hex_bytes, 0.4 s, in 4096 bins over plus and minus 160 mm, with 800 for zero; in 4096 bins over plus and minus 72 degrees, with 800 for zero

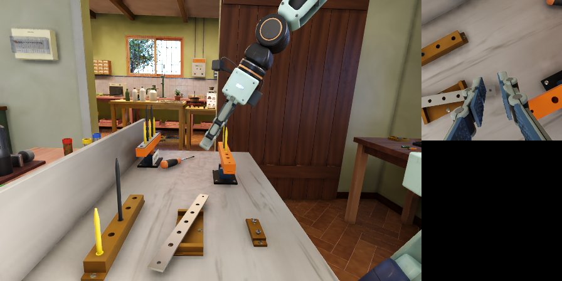R 0 125 559, -48 87 10, 20 0 98, 22. Base. Camera 293, 1 22 98, 100 -3 0

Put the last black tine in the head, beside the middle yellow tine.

A0D4069818288007B6D71800800800
